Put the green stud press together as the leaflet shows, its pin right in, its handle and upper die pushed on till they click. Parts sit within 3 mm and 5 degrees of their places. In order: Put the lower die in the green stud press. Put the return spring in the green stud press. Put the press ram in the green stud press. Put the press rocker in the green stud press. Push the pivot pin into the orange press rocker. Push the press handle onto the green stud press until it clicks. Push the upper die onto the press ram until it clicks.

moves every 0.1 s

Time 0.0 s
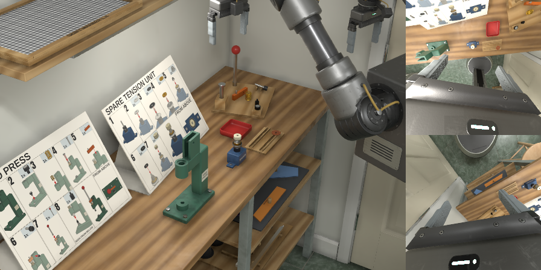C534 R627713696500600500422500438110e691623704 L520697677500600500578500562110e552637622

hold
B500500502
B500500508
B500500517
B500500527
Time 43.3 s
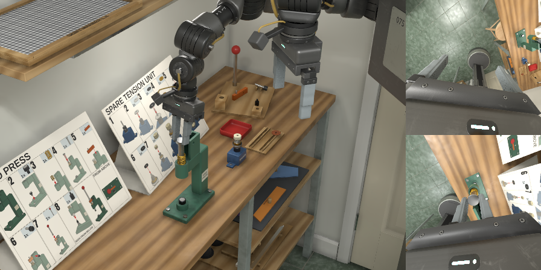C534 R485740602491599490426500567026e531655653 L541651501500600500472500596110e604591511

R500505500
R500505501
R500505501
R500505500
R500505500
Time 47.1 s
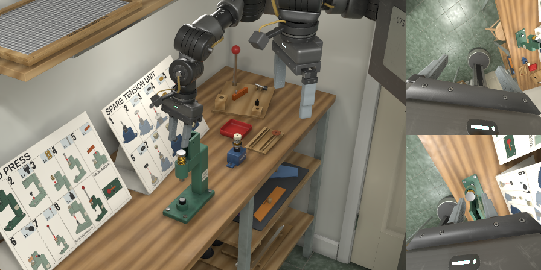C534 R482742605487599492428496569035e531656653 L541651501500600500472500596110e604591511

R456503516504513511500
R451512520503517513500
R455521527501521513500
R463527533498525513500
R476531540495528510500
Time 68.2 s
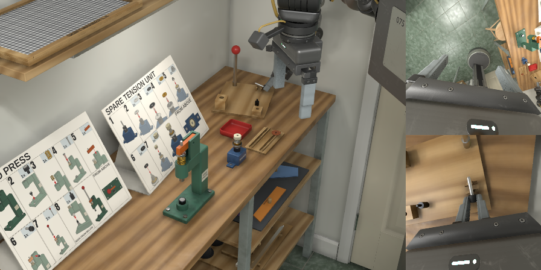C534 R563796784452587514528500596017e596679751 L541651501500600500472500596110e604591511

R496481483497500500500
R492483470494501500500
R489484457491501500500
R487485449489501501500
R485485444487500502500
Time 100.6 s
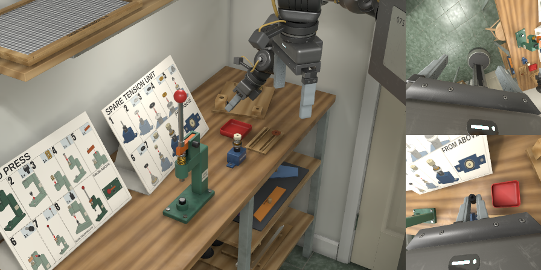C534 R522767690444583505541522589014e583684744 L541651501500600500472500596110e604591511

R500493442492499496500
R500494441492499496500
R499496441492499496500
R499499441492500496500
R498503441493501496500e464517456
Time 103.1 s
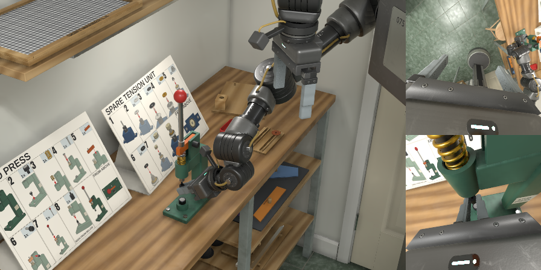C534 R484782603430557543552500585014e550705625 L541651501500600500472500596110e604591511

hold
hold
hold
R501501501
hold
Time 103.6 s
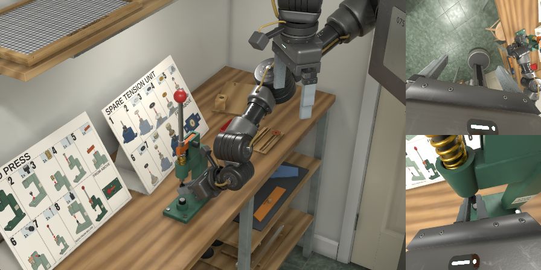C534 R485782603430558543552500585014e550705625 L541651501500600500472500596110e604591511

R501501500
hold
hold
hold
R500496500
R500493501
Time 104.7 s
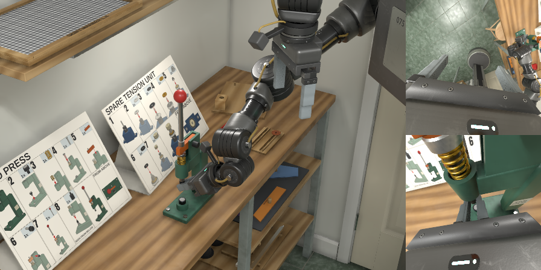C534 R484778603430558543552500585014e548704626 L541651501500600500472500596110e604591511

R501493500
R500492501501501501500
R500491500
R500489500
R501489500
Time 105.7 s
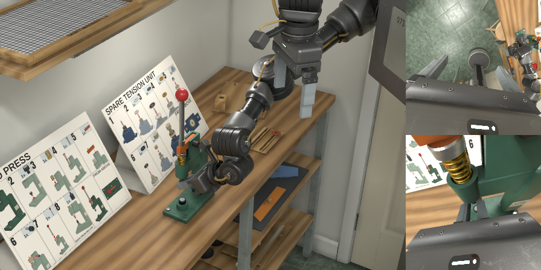C534 R484778603431557544553500585014e549703626 L541651501500600500472500596110e604591511

R502506499
hold
hold
hold
hold
R502504500
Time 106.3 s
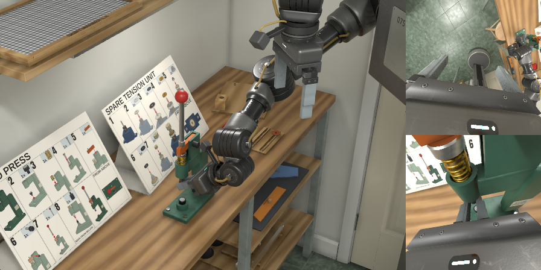C534 R484778603430556544553500585014e549704626 L541651501500600500472500596110e603591511

R502502500500500499511
hold
hold
R501501500
hold
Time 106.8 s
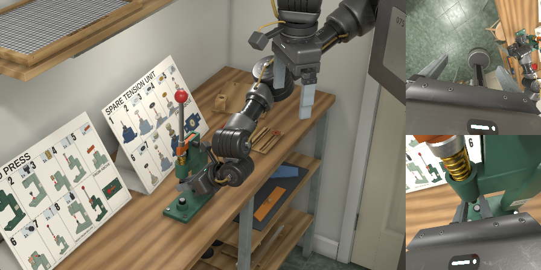C534 R484778603430557544553500585025e549704626 L541651501500600500472500596110e604591511

R501500500e499505509
Re499511517
Re499515522
Re500515522
Re501515521
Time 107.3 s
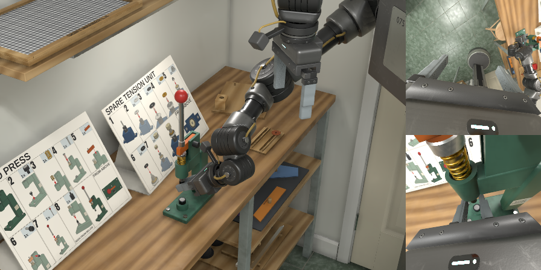C534 R485778603431557544553500585025e549709633 L541651501500600500472500596110e604591511

Re502514520
Re503514519
Re503512517
Re503511515
Re503510513
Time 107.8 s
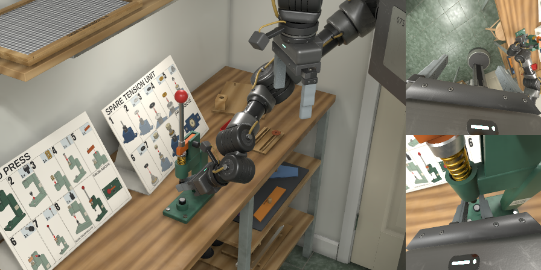C534 R485778603431557544553500585025e551716642 L541651501500600500472500596110e604591511

R502499499
R507497496e504507506
R514495492e505506503
R520493488
R522490485
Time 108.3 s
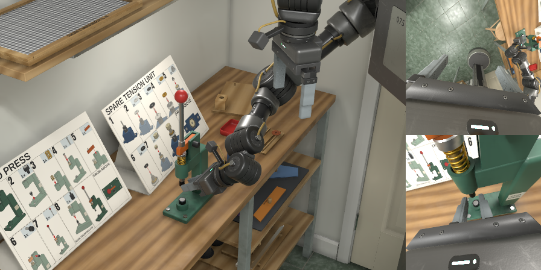C534 R489776600431557544553500585025e553719644 L541651501500600500472500596110e604591511

R525488484
R527484484
R527481484500500500500
R524482485
R519485489
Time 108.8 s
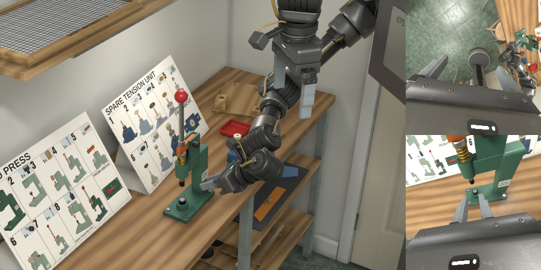C534 R503768592430557543553500585025e556723642 L541651501500600500472500596110e604591511

R512489492
R506495497
hold
hold
hold
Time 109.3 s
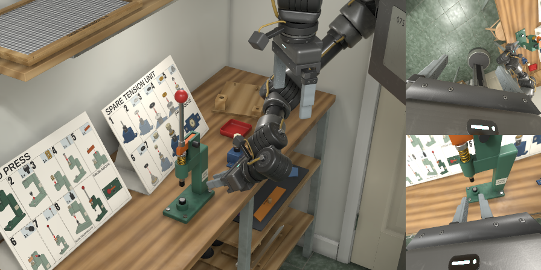C534 R506765590430557543553500585025e557724641 L541651501500600500472500596110e604591511

hold
hold
R500499499
hold
hold
hold
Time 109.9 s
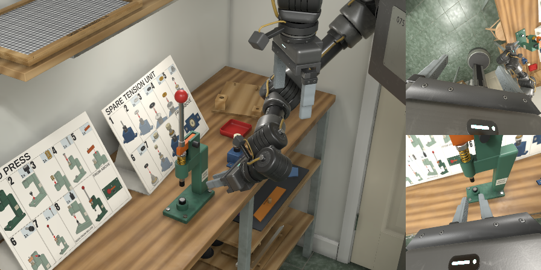C534 R506765590430557543553500585025e557723641 L541651501500600500472500596110e604591511

hold
hold
hold
hold
hold
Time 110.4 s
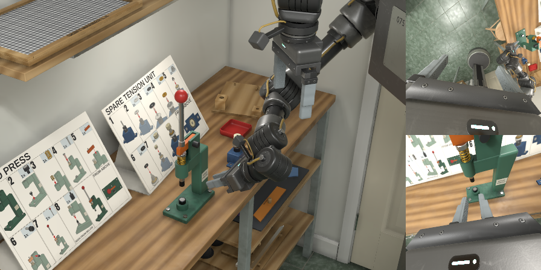C534 R506765590430557543553500585025e557723641 L541651501500600500472500596110e604591511

done
